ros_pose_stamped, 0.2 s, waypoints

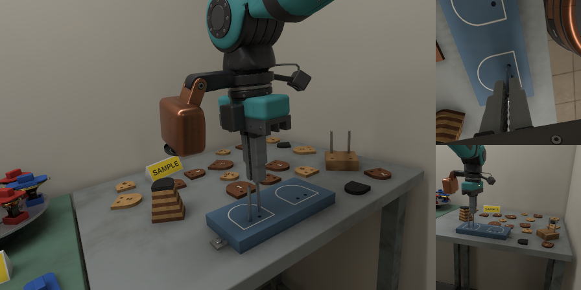R 472 247 100, 0 0 -100, -90 -44 0, 4. Camera 93 328 263, 96 -7 -28, -10 -99 -11
pose: {position: {x: 0.4718, y: 0.2469, z: 0.1003}, orientation: {x: -0.847, y: 0.531, z: 0.001, w: 0.001}}
gripper: {position: 0.0045}

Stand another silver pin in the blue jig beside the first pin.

pose: {position: {x: 0.4709, y: 0.2474, z: 0.0967}, orientation: {x: -0.847, y: 0.531, z: 0.001, w: 0.002}}
gripper: {position: 0.0000}
